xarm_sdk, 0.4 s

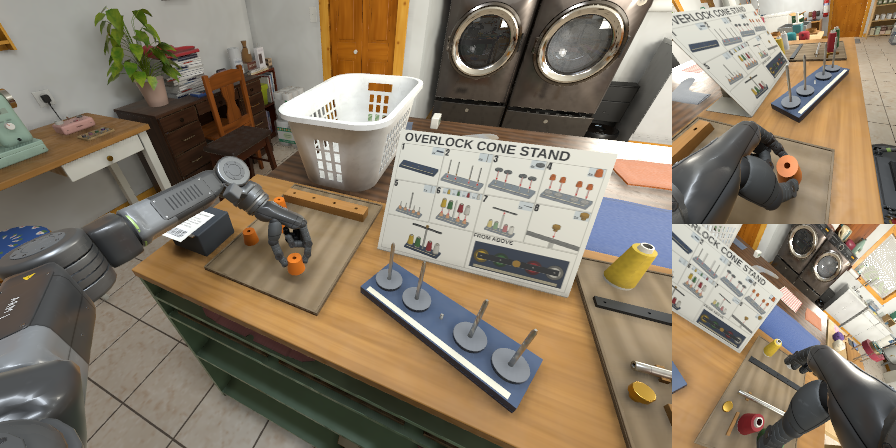R 469 -313 1115, 0 0 -100, 100 0 0, 96, tips 15 -12 123, 21 106 124, 4 106 125, -13 107 122, -28 104 102. L 478 330 870, -37 -28 -89, -61 79 0, 16, tips 15 -26 124, 16 -69 125, 6 -43 69, -10 -40 61, -21 -40 55. Base. Head 25 35. Camera 118 39 1337, 69 35 -63, 43 -90 -4
right.set_servo_cartesian([468.7, -313.2, 1115.3, 179.9, 0.0, 90.0])
right.set_gripper_position(850)
right.move_thumb(15.0, -12.0, 123.1)
right.move_index(21.1, 105.6, 124.2)
right.move_middle(3.9, 106.3, 125.3)
right.move_ring(-12.5, 106.7, 121.6)
right.move_little(-28.1, 104.4, 102.2)
left.set_servo_cartesian([478.3, 330.3, 870.4, 179.8, -27.7, -142.2])
left.set_gripper_position(139)
left.move_thumb(15.0, -25.5, 124.0)
left.move_index(15.8, -68.9, 125.2)
left.move_middle(6.3, -43.4, 68.7)
left.move_ring(-9.7, -39.8, 60.8)
left.move_little(-20.8, -39.9, 54.7)
base.move(0.0, 0.0, 0.0)
head.move(25.3, 34.6)

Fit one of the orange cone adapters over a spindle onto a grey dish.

right.set_servo_cartesian([469.1, -313.8, 1114.9, 179.9, -0.1, 90.0])
left.set_servo_cartesian([472.0, 244.4, 911.2, 180.2, -28.2, -149.1])
left.set_gripper_position(5)
left.move_thumb(16.1, -37.3, 121.4)
left.move_index(17.1, -57.7, 122.4)
left.move_middle(6.4, -43.4, 63.8)
left.move_ring(-9.7, -40.8, 57.8)
left.move_little(-21.2, -40.7, 51.5)
